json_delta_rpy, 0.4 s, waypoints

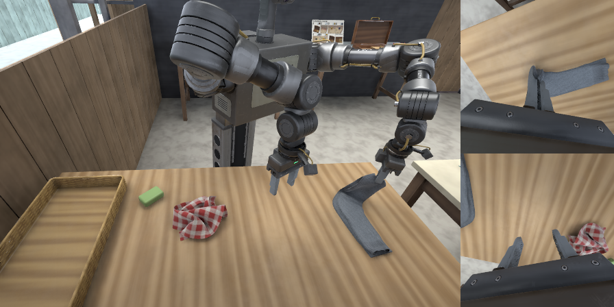R 438 -219 201, 0 0 -100, 0 -100 0, 60. L 555 158 129, -4 2 -100, 52 -86 -4, 3. Base. Camera 740 -625 683, -65 46 -61, 56 83 3

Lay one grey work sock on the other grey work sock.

{"right": {"position": {"x": 0.1, "y": -0.1, "z": -0.1}}, "left": {"position": {"x": 58.4, "y": -74.4, "z": -6.6}, "rotation": {"roll": -0.1, "pitch": 0.1, "yaw": 16.7}, "grip": 0.00}}
